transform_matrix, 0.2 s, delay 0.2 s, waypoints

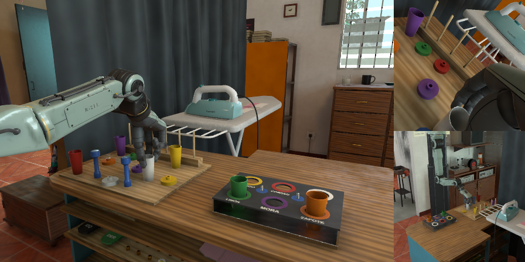R 457 283 77, 0 0 -100, 69 73 0, 34, tips 19 29 149, 31 82 150, 8 82 150, -13 48 80. Base. Camera 251 -484 349, 42 87 -23, 90 -44 -1
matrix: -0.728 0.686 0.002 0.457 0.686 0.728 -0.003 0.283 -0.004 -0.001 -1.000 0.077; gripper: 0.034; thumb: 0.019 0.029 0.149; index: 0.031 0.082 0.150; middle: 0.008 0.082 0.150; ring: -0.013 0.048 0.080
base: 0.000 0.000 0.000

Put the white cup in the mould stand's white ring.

matrix: -0.728 0.686 0.002 0.457 0.686 0.728 -0.003 0.284 -0.004 -0.001 -1.000 0.081; gripper: 0.019; thumb: 0.020 0.036 0.147; index: 0.030 0.080 0.149; middle: 0.008 0.081 0.150; ring: -0.013 0.048 0.076
